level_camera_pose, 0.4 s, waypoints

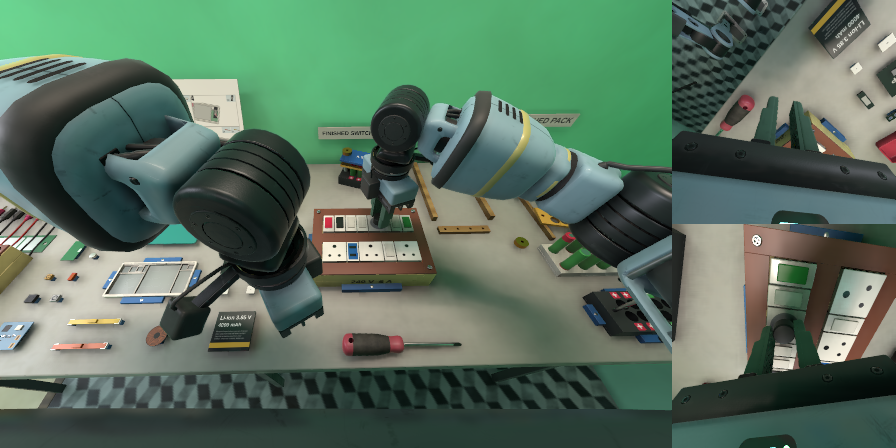R 91 371 331, 0 100 1, 36 1 -93, 24. L -61 325 123, 0 100 0, -52 0 85, 16. Base. Head 0 50. Camera 447, 0 77 64, 100 0 0
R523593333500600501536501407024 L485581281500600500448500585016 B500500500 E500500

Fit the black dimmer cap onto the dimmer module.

R523597333500600501536501407000 L485581281500600500447500585016 B501500500
